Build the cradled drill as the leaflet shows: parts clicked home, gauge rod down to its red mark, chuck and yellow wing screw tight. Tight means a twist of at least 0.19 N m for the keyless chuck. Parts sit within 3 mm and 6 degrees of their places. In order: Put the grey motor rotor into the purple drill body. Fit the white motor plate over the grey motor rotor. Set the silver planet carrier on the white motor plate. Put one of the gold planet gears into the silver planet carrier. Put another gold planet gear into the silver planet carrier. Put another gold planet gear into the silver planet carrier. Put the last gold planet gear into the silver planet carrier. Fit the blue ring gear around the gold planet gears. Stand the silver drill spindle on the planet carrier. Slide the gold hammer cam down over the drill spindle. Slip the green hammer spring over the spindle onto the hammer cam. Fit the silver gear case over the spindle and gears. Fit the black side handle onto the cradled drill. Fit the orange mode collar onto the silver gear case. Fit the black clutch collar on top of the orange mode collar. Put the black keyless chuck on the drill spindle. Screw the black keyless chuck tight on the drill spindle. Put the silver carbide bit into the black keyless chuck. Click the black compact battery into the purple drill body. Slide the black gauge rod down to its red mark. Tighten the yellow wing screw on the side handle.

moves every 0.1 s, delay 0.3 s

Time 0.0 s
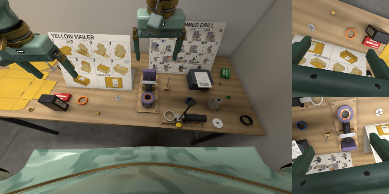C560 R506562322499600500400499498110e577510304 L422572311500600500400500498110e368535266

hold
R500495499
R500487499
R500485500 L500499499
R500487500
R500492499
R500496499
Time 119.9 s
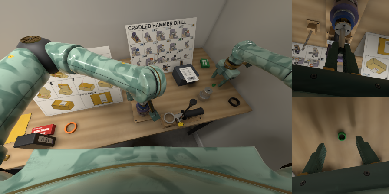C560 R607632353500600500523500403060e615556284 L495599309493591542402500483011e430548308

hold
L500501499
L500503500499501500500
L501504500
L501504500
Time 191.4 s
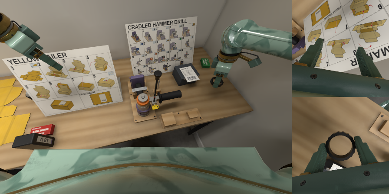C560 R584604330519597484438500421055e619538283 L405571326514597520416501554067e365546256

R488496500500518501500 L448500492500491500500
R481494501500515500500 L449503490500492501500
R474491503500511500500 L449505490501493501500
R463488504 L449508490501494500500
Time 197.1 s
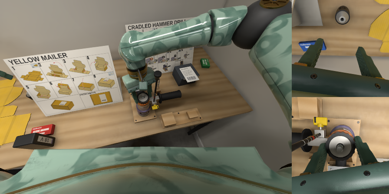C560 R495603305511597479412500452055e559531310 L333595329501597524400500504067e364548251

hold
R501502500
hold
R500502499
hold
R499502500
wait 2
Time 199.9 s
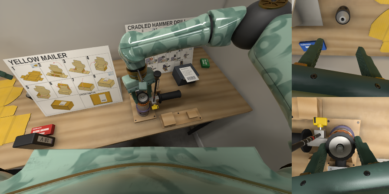C560 R494603305511597479412500452055e558531310 L333595329501597524400500504067e363548251

R498502502
R500502501
R501502501501500500500
R503502500
hold
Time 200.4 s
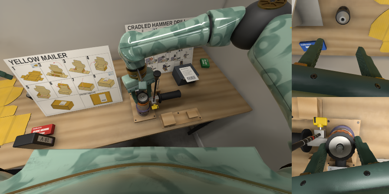C560 R494603305512597478412500452055e558531311 L333595329501597524400500504067e363548251

R503502499
hold
hold
hold
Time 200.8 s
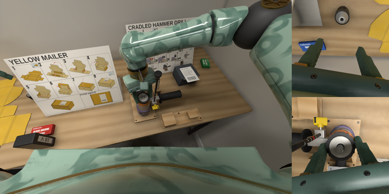C560 R495603305511597479412500452055e560531310 L333595329501597524400500504067e364548251

R503503500
R504503500
hold
R506503500
R507503500
hold
R505503500
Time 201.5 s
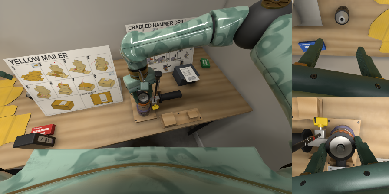C560 R496603305511597479412500452055e561531310 L333595329501597524400500504067e364548251

R503503500
R502504500
R502504500500501500500
R501502500
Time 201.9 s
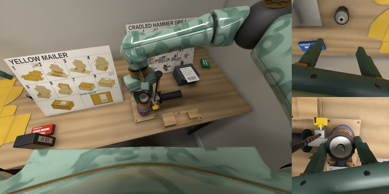C560 R496603305511597479412500452055e560531310 L333595329501597524400500504067e364548251

R500501500
R500500500500500500500
R499501500500499500500
hold
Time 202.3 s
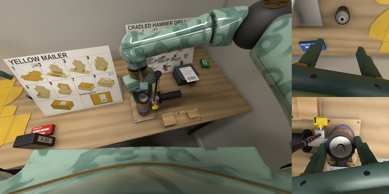C560 R495603305511597479412500453055e560530310 L333595329501597524400500504067e364548251

R501502499
R502502498
hold
R503503497
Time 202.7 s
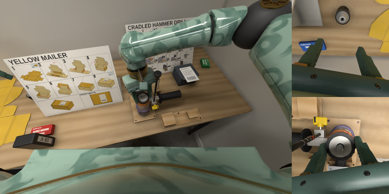C560 R495603305511597479412500452055e559531310 L333595329501597524400500504067e364548251

hold
R502502496
R503502495
R503503494
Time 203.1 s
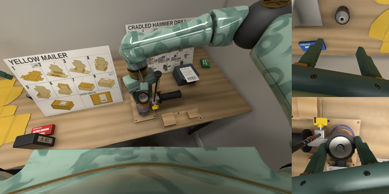C560 R495603305511597479412500452055e560530310 L333595329501597524400500504067e364548251

R502503493
R501503494
R500503495
R500503497499499499500
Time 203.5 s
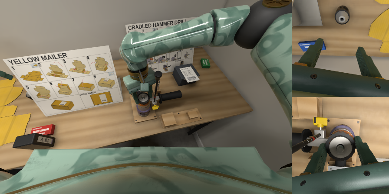C560 R495603305511597480412500452055e561530310 L333595329501597524400500504067e364548250

R500502499
R500503500499499500500
R500503501
hold
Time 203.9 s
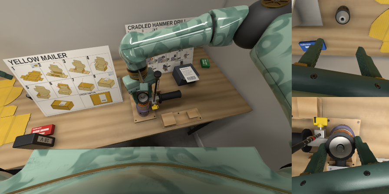C560 R495603305511597480413500452055e559530310 L333595329501597524400500504067e363548251

R500502501
R501502501500501500500
R500502500
hold
R499503499
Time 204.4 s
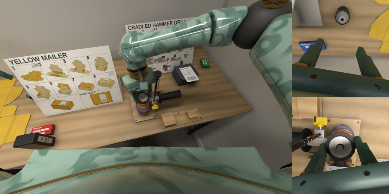C560 R495603305511597479413500451055e559531311 L333595329501597524400500504067e364548251

R498502498
hold
R497502499
R495502498
hold
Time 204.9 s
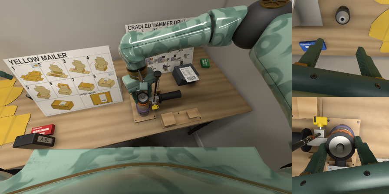C560 R495603305511597479412500452055e559530310 L333595329501597524400500504067e363548251

R494502499
R499500500500500500500
hold
hold
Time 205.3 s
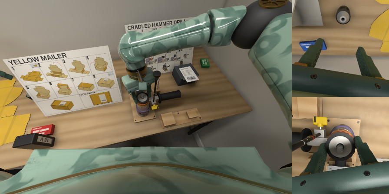C560 R494603305511597479413500452055e558530310 L333595329501597524400500504067e363548251

hold
hold
R500500500
hold
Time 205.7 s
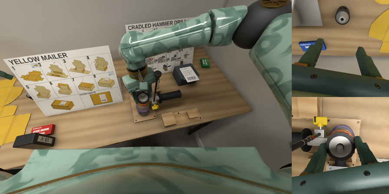C560 R495603305511597479413500451055e559530310 L333595329501597524400500504067e363548251

hold
hold
R500500500500500500510
hold
hold
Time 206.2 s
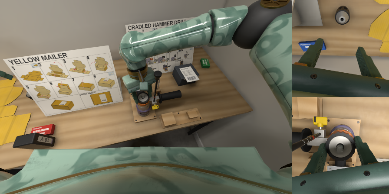C560 R495603305511597479413500452055e559530310 L333595329501597524400500504067e364548251

hold
R500499499
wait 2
R500498500 L499498499500500500493
R500489500 L494493498501502500500
R500479500 L488490496503504500500
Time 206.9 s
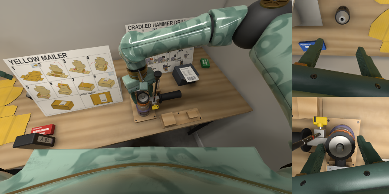C560 R495603305511597479413500452065e559530310 L333595329501597524400500504067e364548251

R502476504 L485500491504506500500
R505477511 L487515488504507500500
R512477521500502500500 L499530495505504500500
R518477527500505500500 L511540505505499499500
